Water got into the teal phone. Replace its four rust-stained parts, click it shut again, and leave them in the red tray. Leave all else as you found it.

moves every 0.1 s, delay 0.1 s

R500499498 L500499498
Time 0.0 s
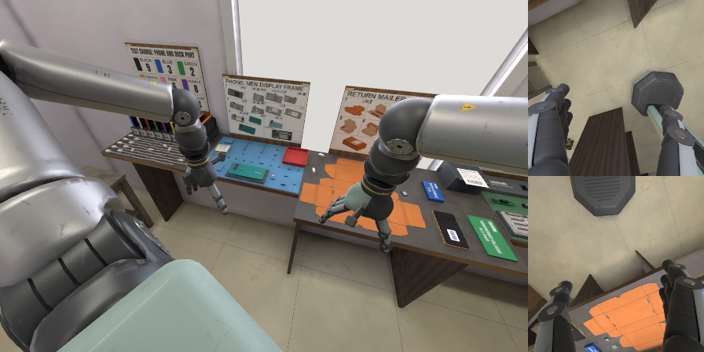C542 R554611321500600500424500565126t500425645i523574647m500574647r477574647e588513258 L453623357499600500576500435126t500576645i523426647m500426647r477426647e399515321 E541542

R500497498 L500497498
R500491499e499493501 L500491499e501493502
R500483499e499484502 L500482499e501485502
R500477498e499479501 L500476498e500479501
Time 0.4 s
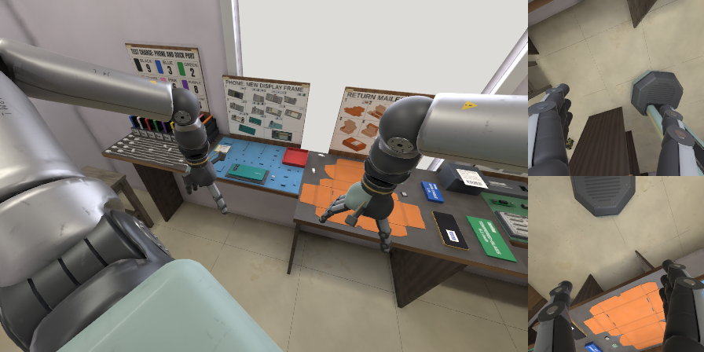C542 R554610321500600500424500565126t500425645i523574647m500574647r477574647e588513257 L453623358499600500576500435126t500576645i523426647m500426647r477426647e399514321 E541542

R500473498e498477500 L500472498e501477499
R500475498e498479500 L500475498e501478500
R500479498e499481501 L500479499e501481502
R500481499e499482502 L499481499e500482502
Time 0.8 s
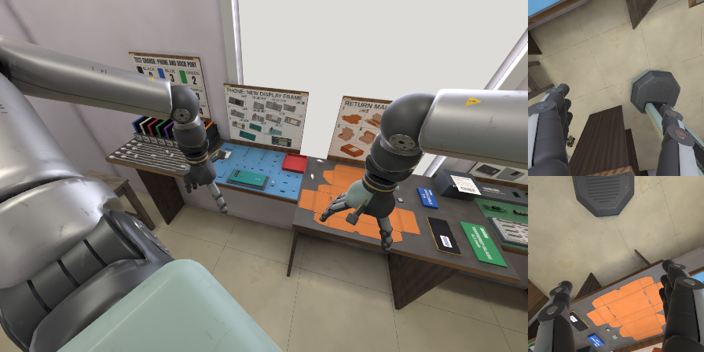C542 R554609321500600500424500565126t500425645i523574647m500574647r477574647e588513257 L453621358500600500576500435126t500576645i523426647m500426647r477426647e399514320 E541542

R500480499e499481502 L500480499e500481502
R500479498e499480502 L500479498e501481502
R500481498e499481502 L500480498e501482503
R500485498e499484503 L500485498e501484504
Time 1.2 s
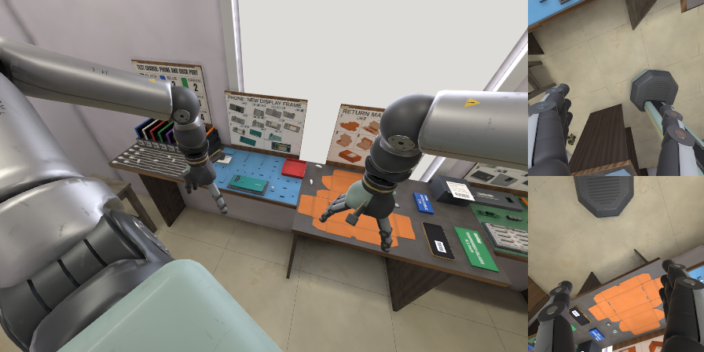C542 R554609321500600500424500565126t500425645i523574647m500574647r477574647e588513257 L453622357499600500576500435126t500576645i523426647m500426647r477426647e399514320 E541542

R500493498e499492503 L500493498e501493504
L500498499
hold
hold
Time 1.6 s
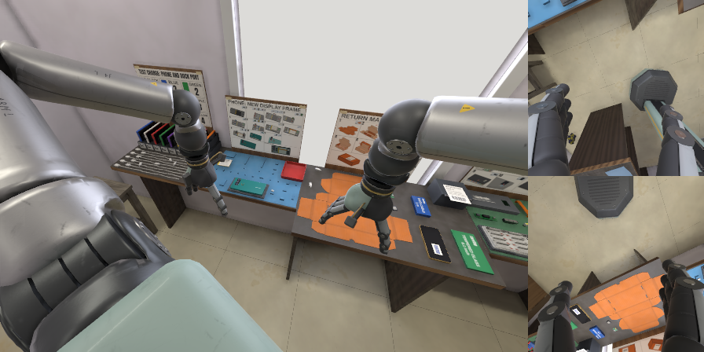C542 R554611321500600500424500565126t500425645i523574647m500574647r477574647e588514258 L453624357499600499576500435126t500576645i523426647m500426647r477426647e399515321 E541542

hold
hold
B502503502
B507509506
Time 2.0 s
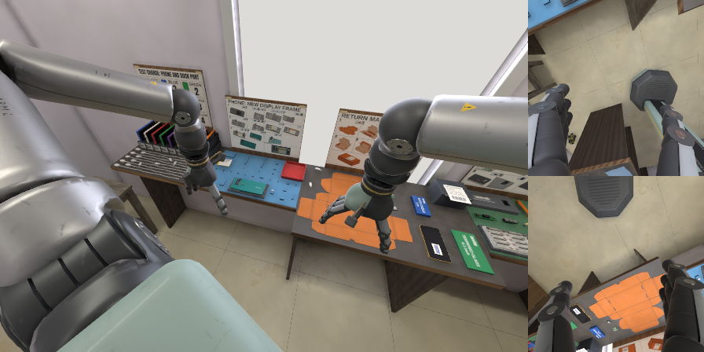C542 R554611321500600500424500565126t500425645i523574647m500574647r477574647e588513258 L453623358499600500576500435126t500576645i523426647m500426647r477426647e399515322 E541542

B513515510
B519522514
B524528518
B528535522
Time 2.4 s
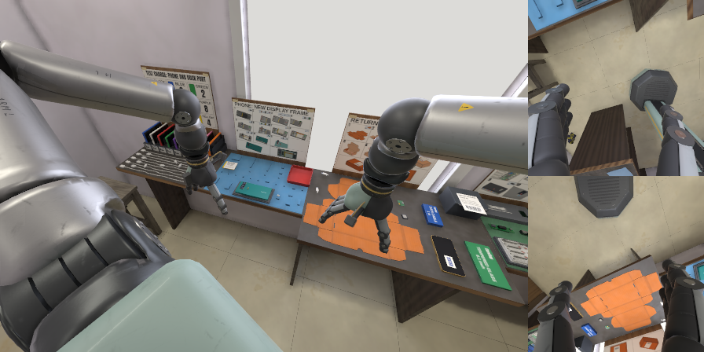C542 R554611322500600500424500565126t500425645i523574647m500574647r477574647e587514259 L453623358499600500576500435126t500576645i523426647m500426647r477426647e399515323 E541542

B531539525
B536544529
B538546530
B540550533
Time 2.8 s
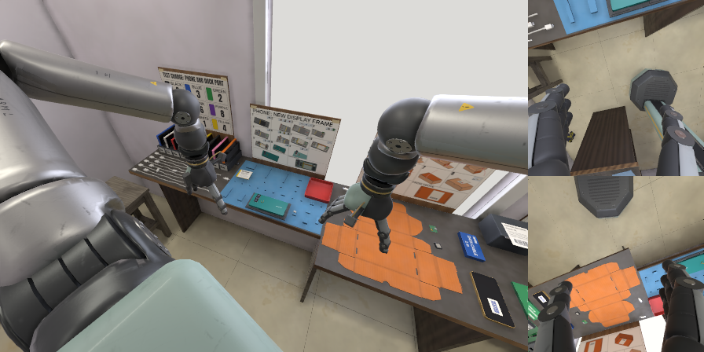C542 R554611321500600500424500565126t500425645i523574647m500574647r477574647e588514259 L453623358499600500576500435126t500576645i523426647m500426647r477426647e399515322 E541542

B542552534
B544554535
B543554535
B542554535
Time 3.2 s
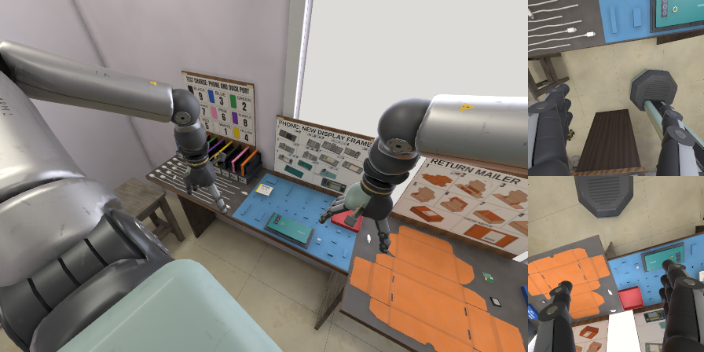C542 R554611321500600500424500565126t500425645i523574647m500574647r477574647e587513258 L453623358499600499576500435126t500576645i523426647m500426647r477426647e399515321 E541542

B541552533
B541550533
B538547531
B535543528
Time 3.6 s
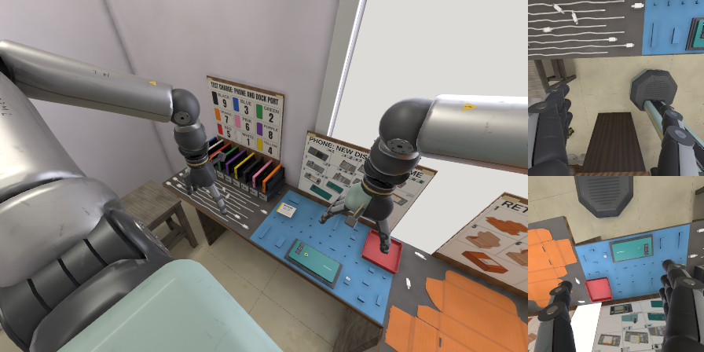C543 R554611321500600500424500565126t500425645i523574647m500574647r477574647e588513257 L453623357500600499576500435126t500576645i523426647m500426647r477426647e399515320 E541542

B532538525
B527533522
B522528518
B518521514
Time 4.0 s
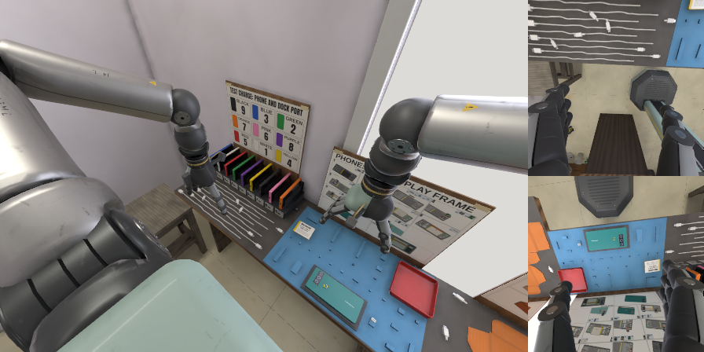C543 R554611320500600499424500565126t500425645i523574647m500574647r477574647e589513256 L453623357500600499576500435126t500576645i523426647m500426647r477426647e399514319 E541542

B513515510
B507509506
hold
hold
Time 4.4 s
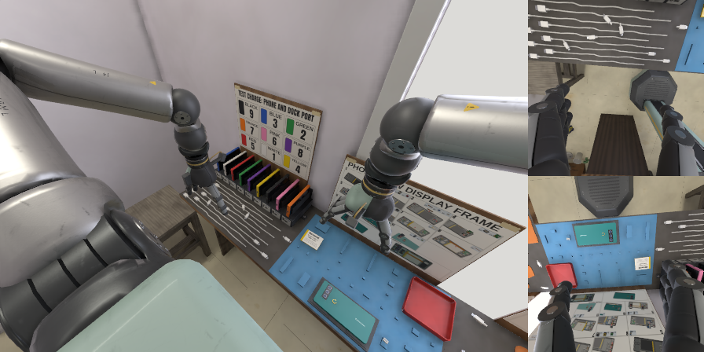C543 R554611320500600499424500565126t500425645i523574647m500574647r477574647e589513256 L453623357500600499576500435126t500576645i523426647m500426647r477426647e399515320 E541542

hold
hold
hold
hold
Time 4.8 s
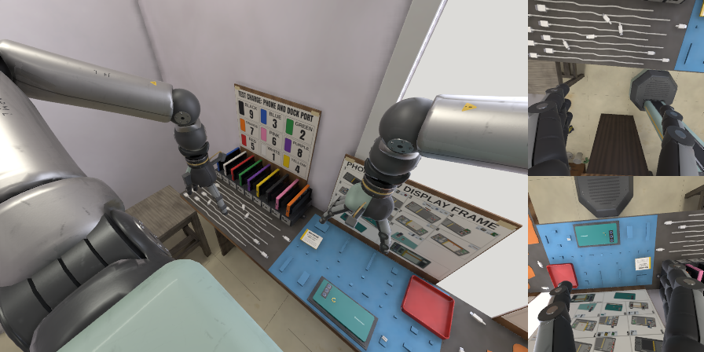C542 R554611321500600500424500565126t500425645i523574647m500574647r477574647e588514258 L453623358499600500576500435126t500576645i523426647m500426647r477426647e399515322 E541542

E486504
E459512
E425522
E398530
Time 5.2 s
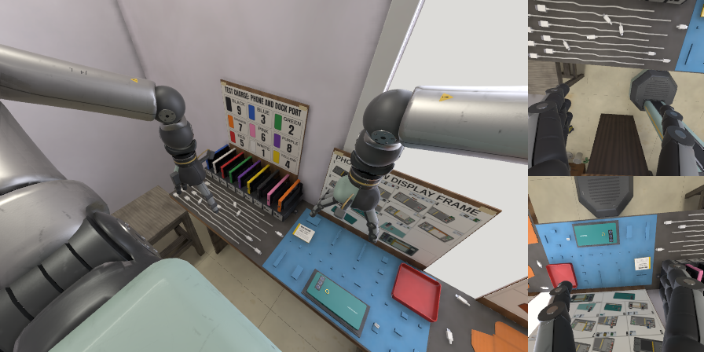C545 R541610328500600500416500554126t500425645i523574647m500574647r477574647e583513270 L435622350500600499584500446126t500576645i523426647m500426647r477426647e387514306 E533545

E383534
E387532
E409526
E443516
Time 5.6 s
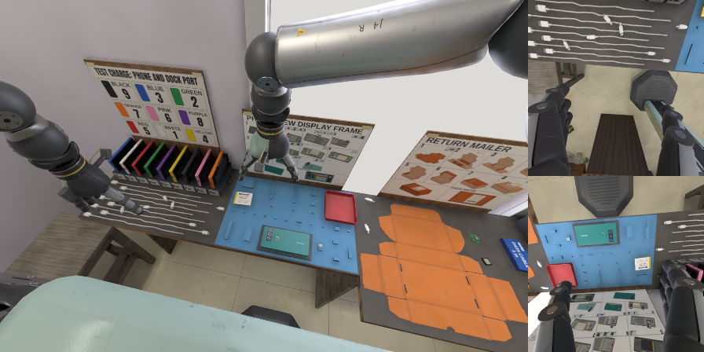C553 R490607338500600500400500509126t500425645i523574647m500574647r477574647e555510306 L387620309500600499600500491126t500576645i523426647m500426647r477426647e364511248 E505552

hold
hold
hold
hold
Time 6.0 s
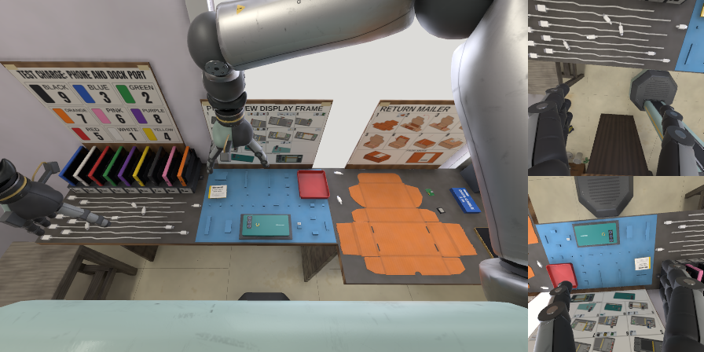C554 R480607337500600500400500499126t500425645i523574647m500574647r477574647e547509312 L380619298500600499600500501126t500576645i523426647m500426647r477426647e363511236 E500554

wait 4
L501501498500498499500
L502505497501496498500e496510499
L502508497501495498500e493515497
L503511497501494497500e491519495
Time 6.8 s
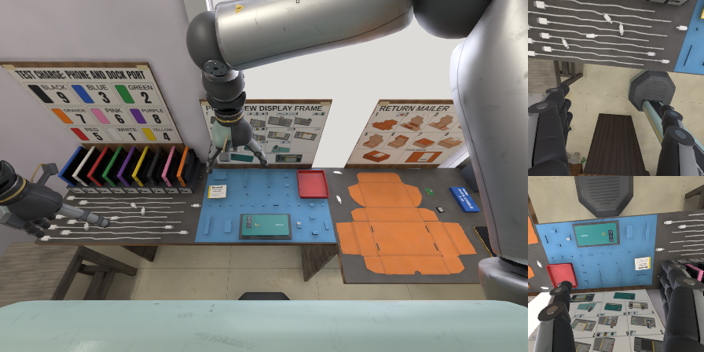C554 R480607337500600500400500499126t500425645i523574647m500574647r477574647e547509312 L380621298502600500600498505126t500576645i523426647m500426647r477426647e361514234 E500554

L505514497501493496500e490524495
L508517497501492495500e489528494
L511520498501491495500e490531498
L515522500500491494500e490534501
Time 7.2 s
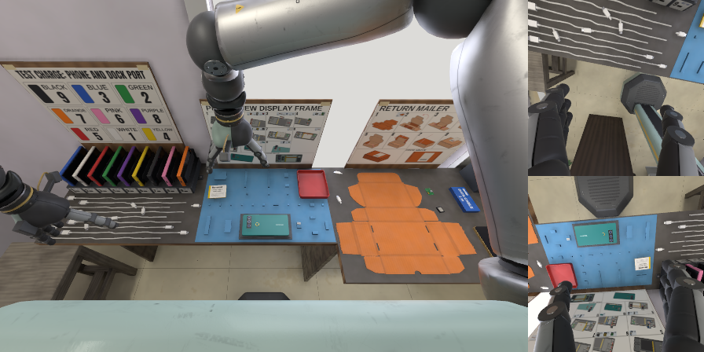C554 R480607337500600500400500499126t500425645i523574647m500574647r477574647e547509312 L382628297509600502598491516126t500576645i523426647m500426647r477426647e357525232 E500554

L520524502499491493500e490540504
L524525504499492493500e492540507
L529526506499494494500e495541514
L533525507498496495500e495539518
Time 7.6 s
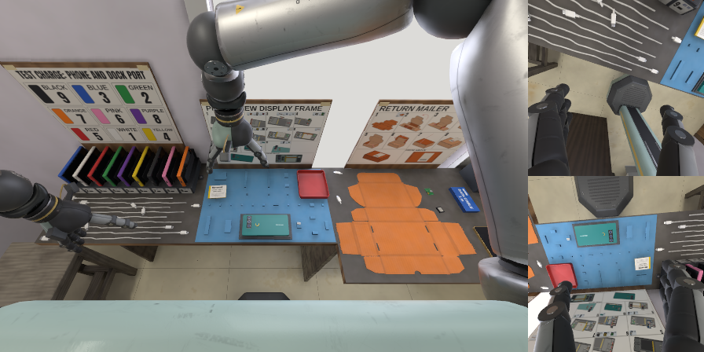C554 R480607337500600500400500499126t500425645i523574647m500574647r477574647e547509312 L391639299518598502594482529126t500576645i523426647m500426647r477426647e354541235 E500554

L537523509498497495500e499539525
L538520511498498496500e501537527
L540519512498500497500e504534532
L539516512498501499500e507526536
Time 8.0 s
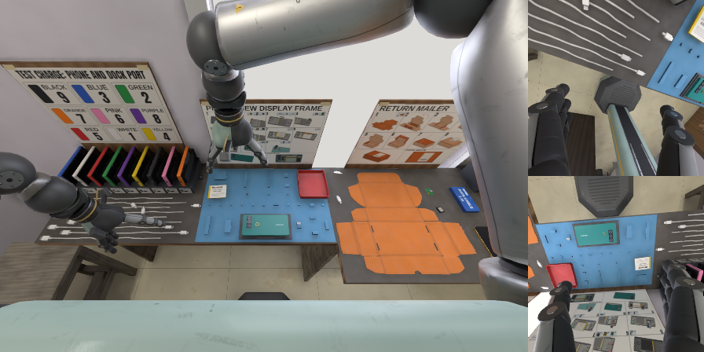C554 R480607337500600500400500499126t500425645i523574647m500574647r477574647e547509312 L407650303525597500591476533126t500576645i523426647m500426647r477426647e354557246 E500554

L537512514498502501500e510520541
L533509512499503503500e513514542
L530507512500504505500e514509541
L525505512500505506500e515504540
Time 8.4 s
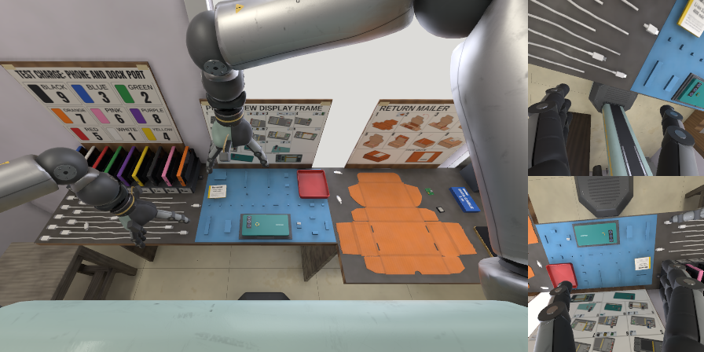C554 R480607337500600500400500499126t500425645i523574647m500574647r477574647e547509311 L422655309523597496593479530126t500576645i523426647m500426647r477426647e359564263 E500554

L519503512500505506500e516499538
L514501512501504507500e516496534
L511499512502504508500e516493532
L508498510503504508500e515493527
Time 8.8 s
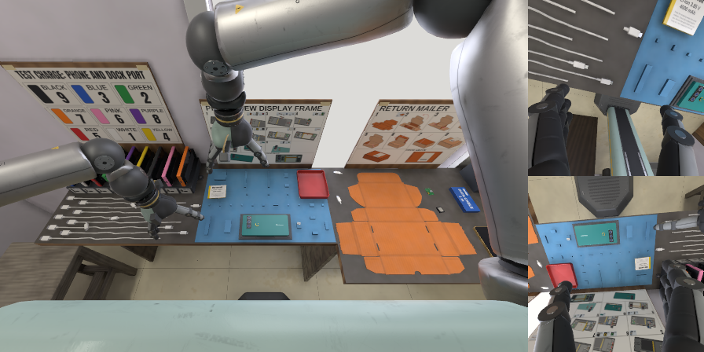C554 R480607337500600500400500499126t500425645i523574647m500574647r477574647e547509311 L429657315513599496597488523126t500576645i523426647m500426647r477426647e366562278 E500554

L505497509503503507500e513491522
L502497508502502506500e511491518
L501497507502502505500e509493514
L501497505502502504500e507496510
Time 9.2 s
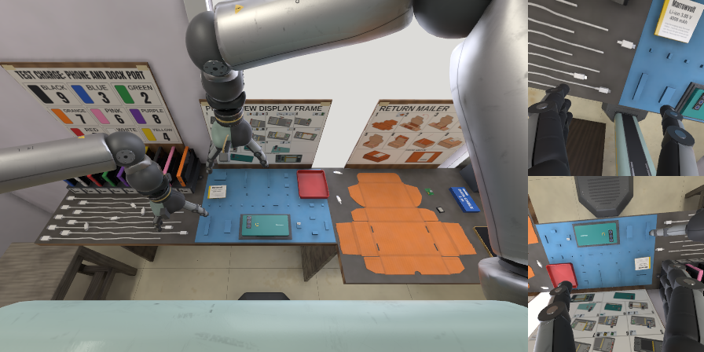C554 R480607337500600500400500499126t500425645i523574647m500574647r477574647e547509311 L430656320503600499598497519126t500576645i523426647m500426647r477426647e370558286 E500554

Le504497506
L501499500500500501500
hold
hold
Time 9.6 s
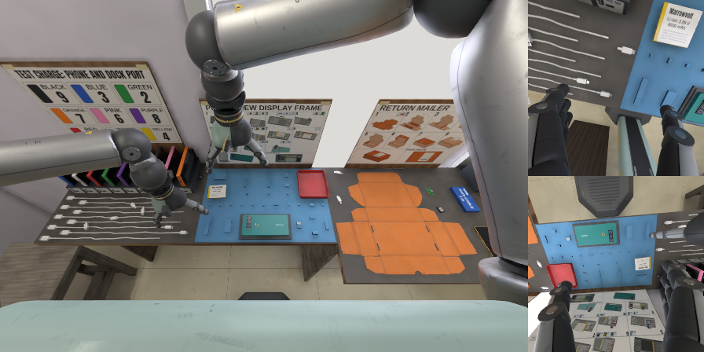C554 R480606337500600500400500499126t500425645i523574647m500574647r477574647e547509311 L430655321500600500598500518126t500576645i523426647m500426647r477426647e372557288 E500554

hold
hold
hold
L502498498
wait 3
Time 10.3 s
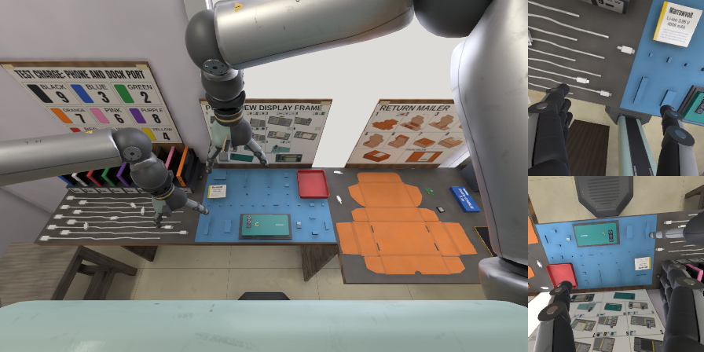C554 R480606337500600500400500499126t500425645i523574647m500574647r477574647e547509311 L430655321500600500598500518126t500576645i523426646m500426647r477426646e372557288 E500554

Li500499500r500499500
Li500493497r500493497
Li500486493r500486493
Li500482490r500482490
Li500479487r500479487
Li500484489r500484489
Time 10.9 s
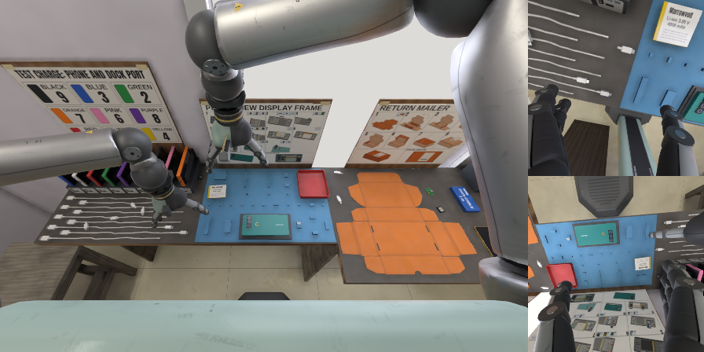C554 R480606337500600500400500499126t500425645i523574647m500574647r477574647e547509311 L430655321500600500598500518126t500576645i523408637m500426647r477408637e372557288 E500554

Li500490492r500490492
hold
Li500498498r500498498
R503502498500498500500t500502500i500498500m500498500r500498500 Li500497497r500497497
R505510496500492500500t500506500i500494500m500494500r500494500
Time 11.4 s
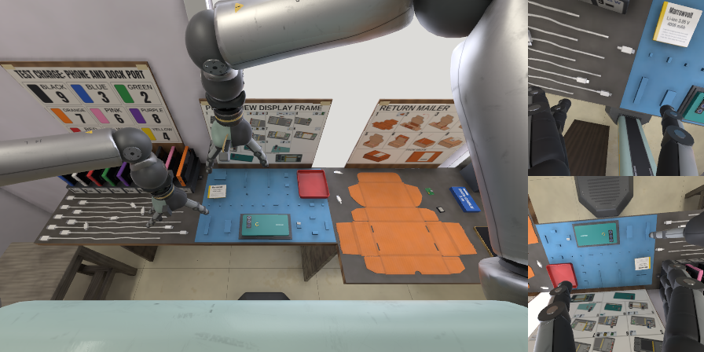C554 R480607337500600499400500498126t500425645i523573647m500573647r477573647e547509311 L431655321500600500598500518126t500576645i523400632m500426647r477400632e372557288 E500554

R508519493500484500500t500509500i500491500m500491500r500491500
R512528491500477501500t500511500i500490500m500490500r500490500
R514534490500472501500t500510500i500489500m500489500r500489500
R515538489500469501500t500508500i500489500m500489500r500489500e503511506
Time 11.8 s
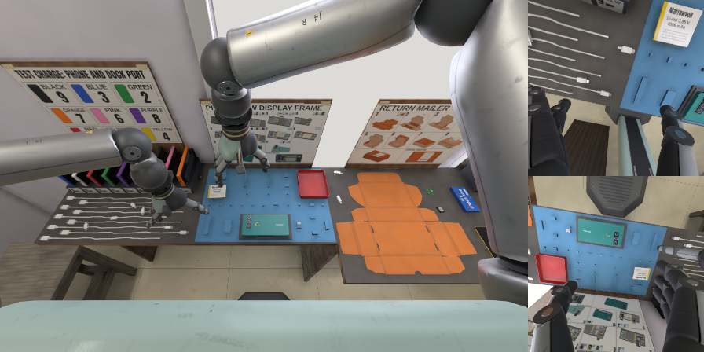C554 R484618334500600499406499466108t500436646i523561647m500561647r477561647e550513314 L431655321500600500598500518126t500576645i523400632m500426647r477400632e372557288 E500554

R514538488500469500500t500506499i500496499m500496499r500496499
R515539487500468500500t500506499i500496499m500496499r500496499
R515538488500469501500t500503500i500499500m500499500r500499500
R515538489500469501500t500509502i500491501m500491501r500491501
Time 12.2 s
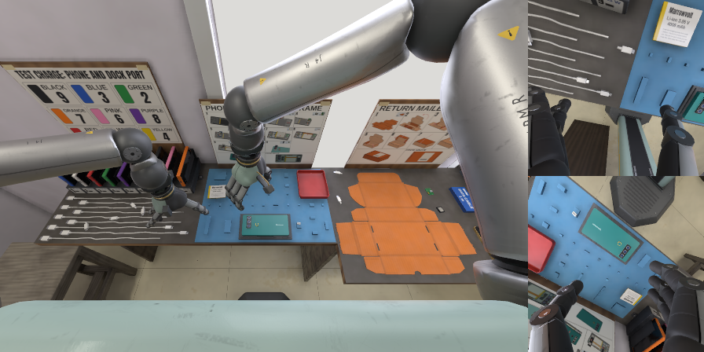C554 R490636329499600499432499427095t500443645i523555646m500555646r477555646e551519316 L430655321500600500598500518126t500576645i523400632m500426647r477400632e372557288 E500554

R515538489500469501500t500498499i500498500m500498500r500498500e495515505
R514538488500468500500t500501499e496519506
R514537489500469500500t500505500i500498500m500498500r500498500e503529509
R514538489499470500500t500501500i500501500m500501500r500501500e508536510
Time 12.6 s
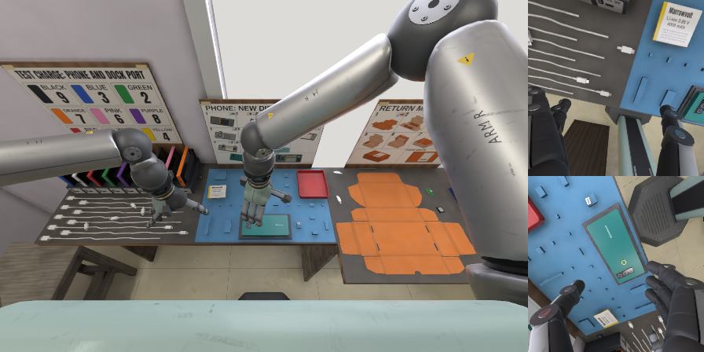C554 R496653324500600498473498404090t500445645i523552647m500552647r477552647e550528319 L430655321500600500598500518126t500576645i523400632m500426647r477400632e372557288 E500554

R512534492500474501500t500501500e512538509 L501499499
R507526494500483501500e508531506
R504517497500492500500e502520503
R501507498e499508501
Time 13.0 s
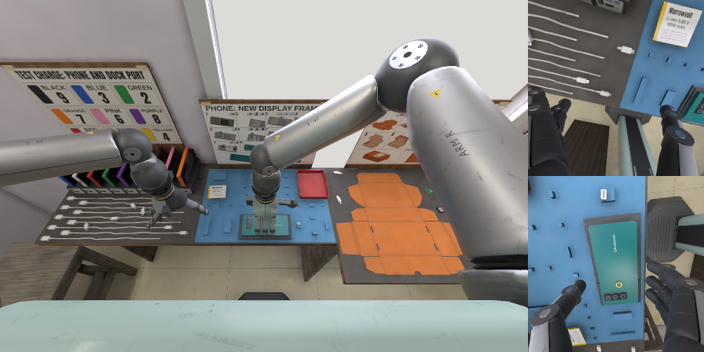C554 R499665322500600497500497400089t500446645i523552647m500552647r477552647e553541322 L430656320500600500598500518126t500576645i523400632m500426647r477400632e371557288 E500554

R500501499
hold
R501499499
hold
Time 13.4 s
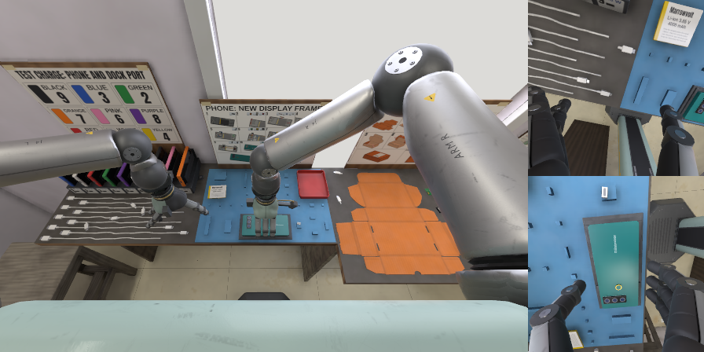C554 R499666322500600498500498400089t500446645i523552647m500552647r477552647e553541322 L430656320500600500598500518126t500576645i523400632m500426647r477400632e372557288 E500554

hold
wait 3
R502499498
hold
hold
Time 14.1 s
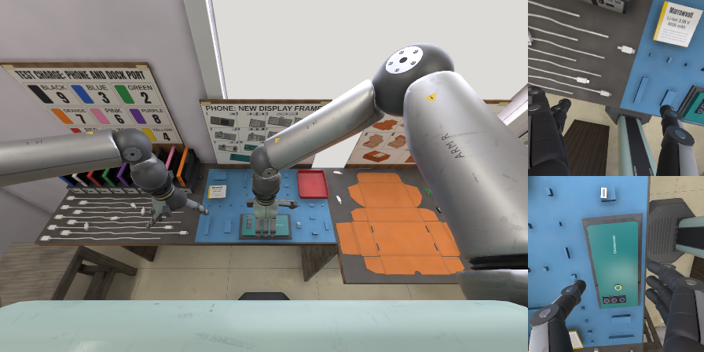C554 R500666322500600498500498400089t500446645i523552647m500552647r477552647e554541322 L430655320500600500598500518126t500576645i523400632m500426647r477400632e372557288 E500554

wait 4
R501506498
R501513498e500518501
R500517498e505526502
R500516499e506526502
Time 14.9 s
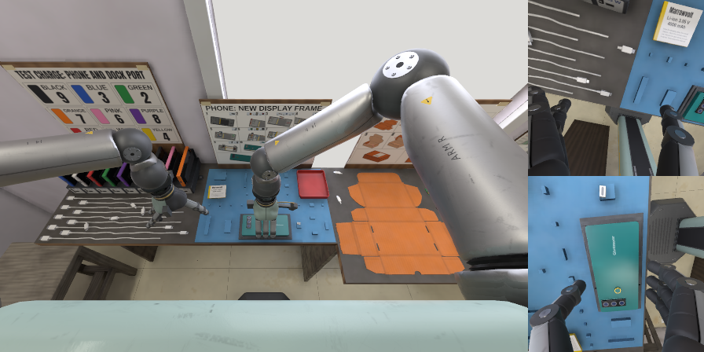C554 R499669321500600498500498400089t500446645i523552647m500552647r477552647e554546323 L430655320500600500598500518126t500576645i523400632m500426647r477400632e372557288 E500554

R501513499501500501500e505521501
R501509498e504515500
R501504498e501508500
Re500504500
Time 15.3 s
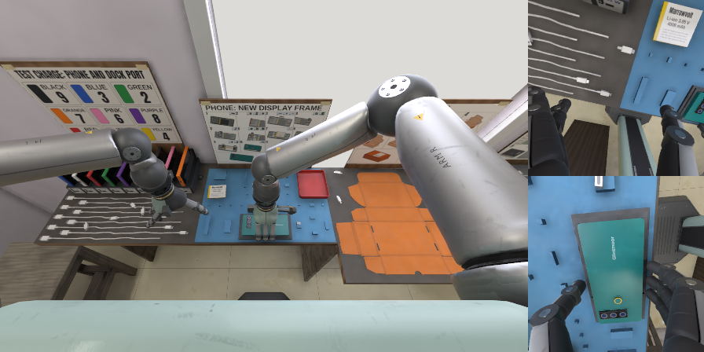C554 R499675321499600498500498400089t500446645i523552647m500552647r477552647e556554322 L430655320500600500598500518126t500576645i523400632m500426647r477400632e371557288 E500554

hold
hold
Rt500502500i500499500m500499500r500499500
Rt500505500i500495500m500495500r500495500
hold
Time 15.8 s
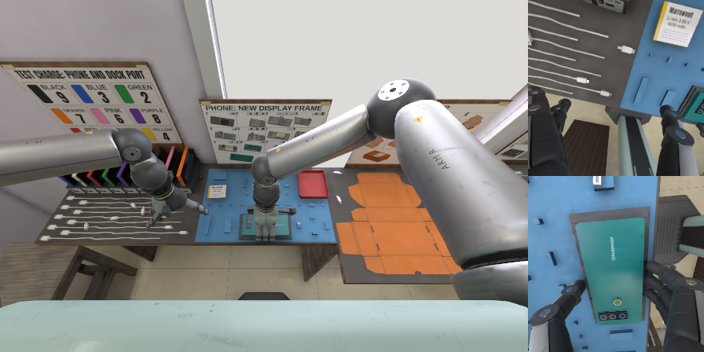C554 R499675321499600498500498400087t500447645i523551647m500551647r477551647e556553322 L430655320500600500598500518126t500576645i523400632m500426647r477400632e372557288 E500554

Ri500495500m500495500r500495500
Ri500495500m500495500r500495500
Rt500502500i500495500m500495500r500495500
Rt500503500i500495500m500495500r500495500
Rt500504500i500495500m500495500r500499500
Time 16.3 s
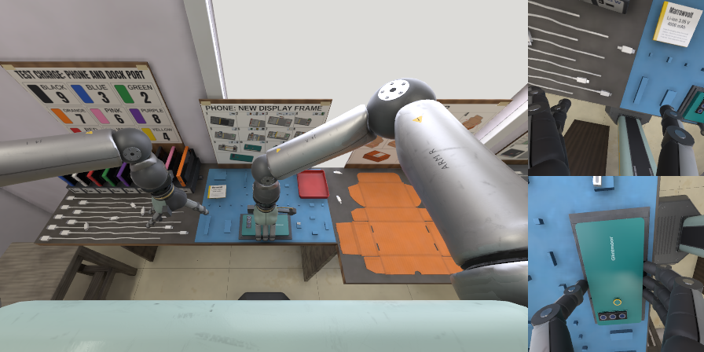C554 R499675321499600498500498400077t500450645i523545647m500545647r477545647e556553322 L430655320500600500598500518126t500576645i523400632m500426647r477400632e372557288 E500554

R501500500t500504500i500501500m500501500r500501500
Rt500507500i500496500m500496500r500496500
Rt500523497i500488499m500488499r500487499
Rt500537492i500479497m500478497r500478497
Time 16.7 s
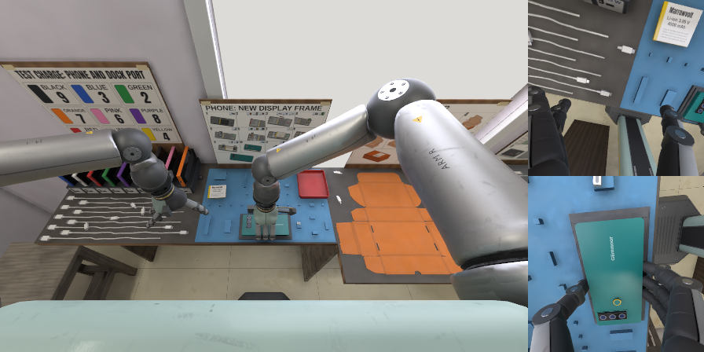C554 R499675321499600498500498400072t500454645i523544646m500544646r477544647e556553323 L430655321500600500598500518126t500576645i523400632m500426647r477400632e372557288 E500554

Rt500540490i500477497m500477497r500477497
Rt500541489i500475496m500475496r500475496
Ri500475496m500475496r500475496
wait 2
R501498498
R501496497500500500500
R501497496
R501498495499500500500
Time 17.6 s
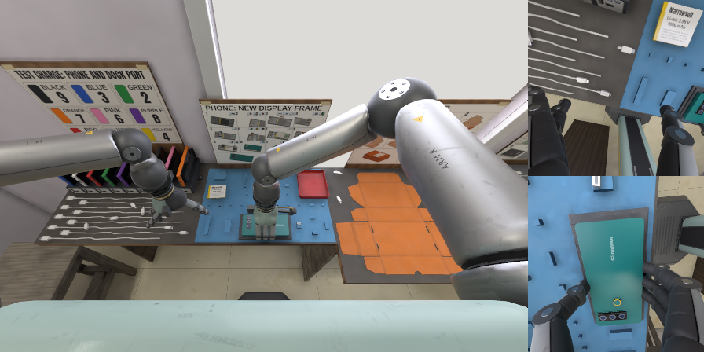C554 R499674321499600498500498400071t500454645i523543646m500543646r477543646e557553322 L430655320500600500598500518126t500576645i523400632m500426647r477400632e372557287 E500554

R501499493
R501499492
R501499491499500500500
R501499490498500500500t500543489i500478497m500478497r500478497
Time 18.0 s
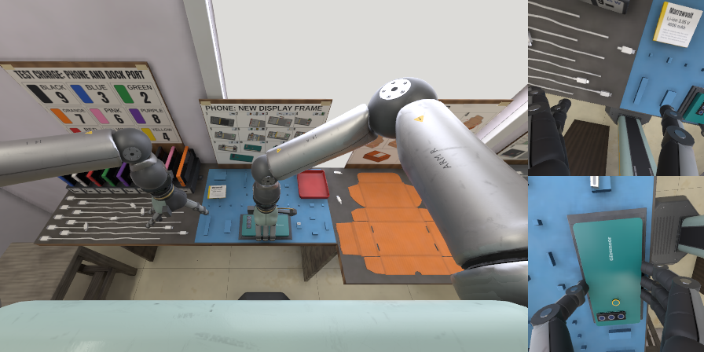C554 R499674319499600498500498400071t500452644i523541646m500541646r477541646e557553322 L430655320500600500598500518126t500576645i523400632m500426647r477400632e372557287 E500554

hold
hold
Ri500481497m500481497r500481497
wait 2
R501499491
R501500490
R501500490
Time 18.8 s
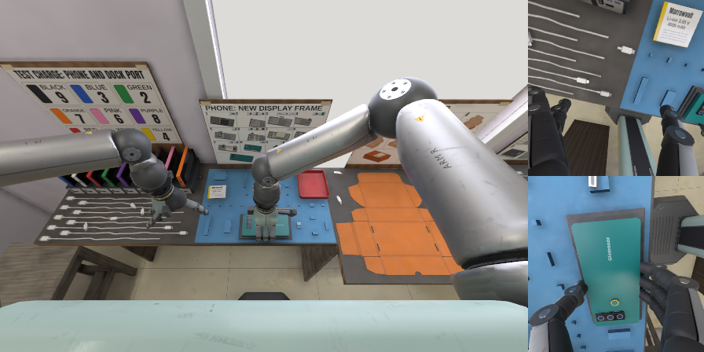C554 R499674319499600498500498400071t500451644i523540646m500540647r477540647e557553322 L430655320500600500598500518126t500576645i523400632m500426647r477400632e371557287 E500554

R501500490
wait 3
R501500493
R501500496499500500500
R501500498500500500500
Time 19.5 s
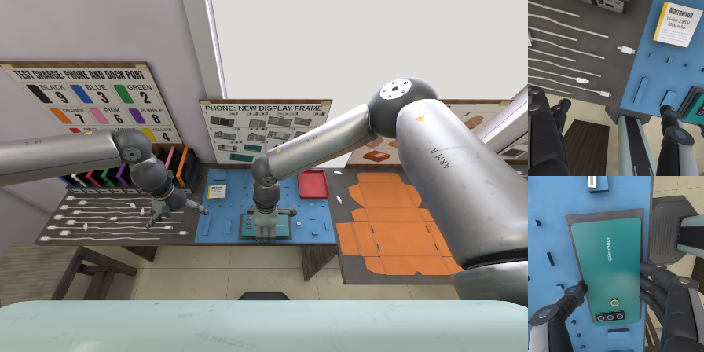C554 R499674319499600497500497400071t500451644i523540646m500540647r477540647e557553322 L430655320500600500598500518126t500576645i523400632m500426647r477400632e371557287 E500554

R501499500
R501497500
R501493500
R501487502
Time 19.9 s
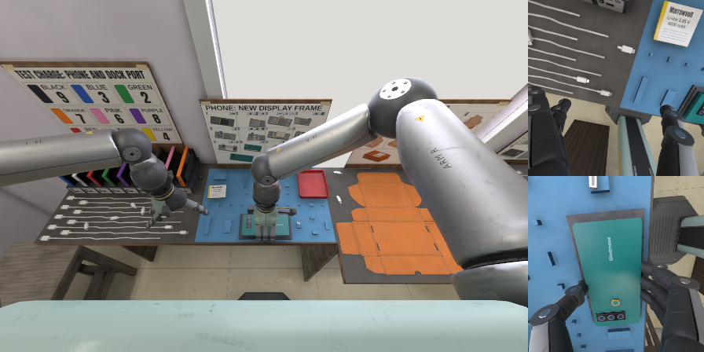C554 R499673320499600497500497400071t500452644i523541647m500541647r477541647e557552323 L430655320500600500598500518126t500576645i523400632m500426647r477400632e372557288 E500554

R500483506t500544489i500479496m500479496r500478496
R498486520
R497492535
R496496546e489497501
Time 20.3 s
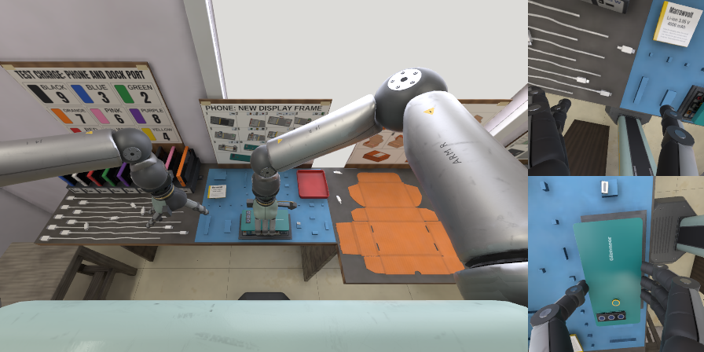C554 R498668327499600497500497400071t500453644i523541646m500542647r477542647e557549323 L430655321500600500598500518126t500576645i523400632m500426647r477400632e371557288 E500554

R495498551e482500500
R494498554501500500500
R495499553
R495500549e475518496
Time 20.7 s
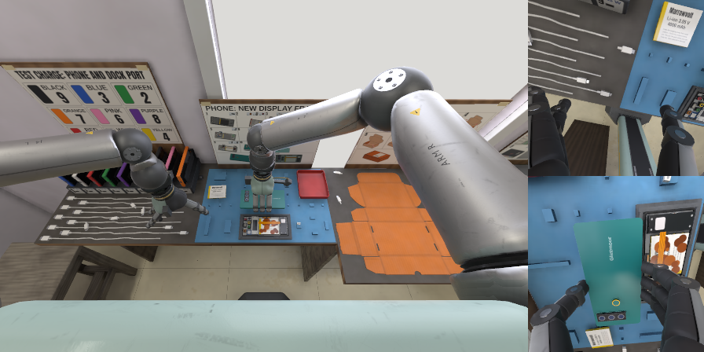C554 R496667349500600497500497400071t500453644i523541646m500542646r477542647e548551322 L430656320500600500598500518126t500576645i523400632m500426647r477400632e372557288 E500554

R496502541502500501500e478525497
R498508526e483526496
R500512512501500500500
R501510502
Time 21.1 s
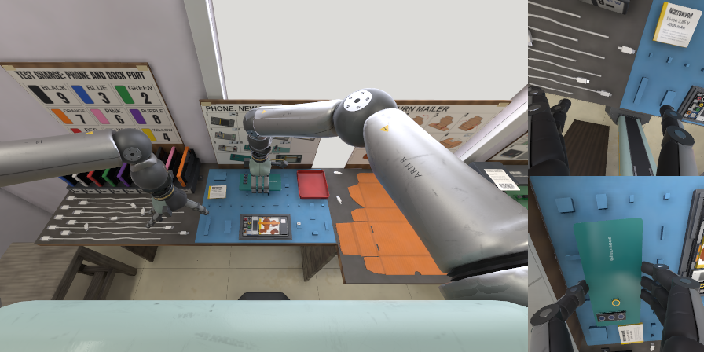C554 R494671364499600498500498400071t500453644i523541646m500542646r477542647e541560320 L430656320500600500598500518126t500576645i523400632m500426647r477400632e372557287 E500554

R501502500
hold
hold
hold
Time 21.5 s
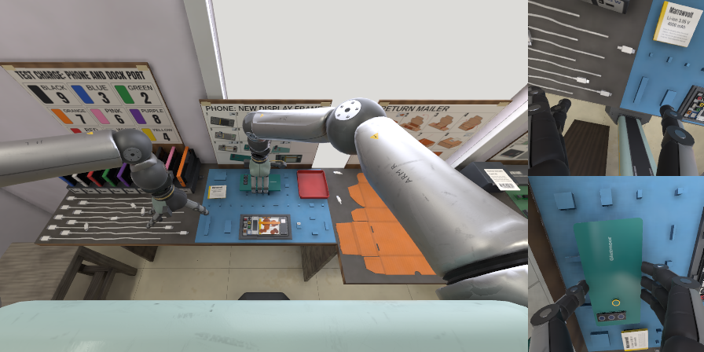C554 R494672365499600498500498400071t500453644i523541646m500542646r477542647e540561320 L430656320500600500598500518126t500576645i523400632m500426647r477400632e372557288 E500554

R502503498
R502508497
R502509497
R502506497499500501500
